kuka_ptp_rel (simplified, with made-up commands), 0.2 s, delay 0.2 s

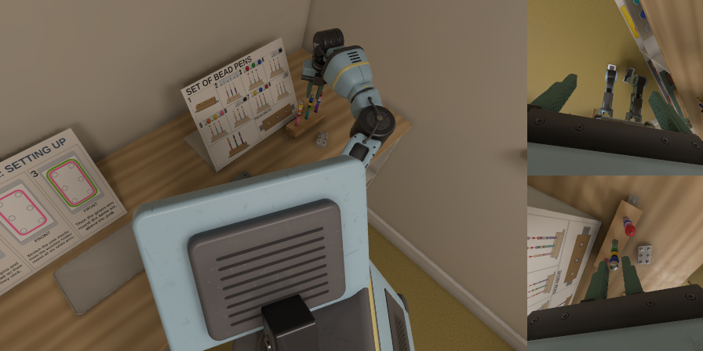R joints 108 128 -73 63 -84 99 -147, 23 -816 940, 1 0 -100, -100 9 -1, 21. L joints 151 38 -78 124 125 -100 92, 339 135 1044, 0 0 -100, 0 -100 0, 110. Torso joints 309. Base. Camera 217 66 1741, -4 -55 -83, -100 -5 8

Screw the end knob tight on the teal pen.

R: GRIP(8.2)
